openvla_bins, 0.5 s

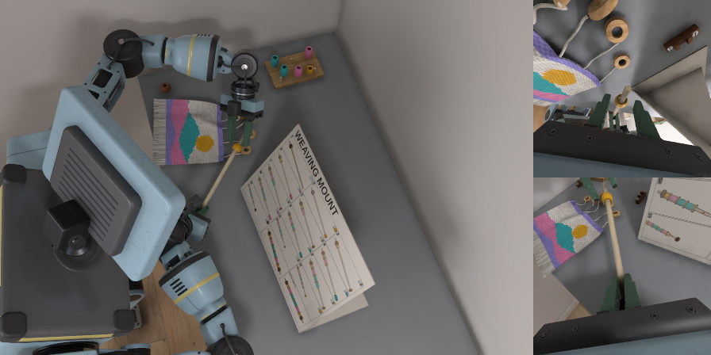R -171 83 1500, 31 -27 91, 89 42 -18, 9. L -76 -103 1553, -10 92 38, 83 29 -48, 40. Base. Camera 1440, 3 -43 -90

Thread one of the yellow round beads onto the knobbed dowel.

115 147 123 128 119 109 0 133 108 119 182 158 120 93 128 128 128
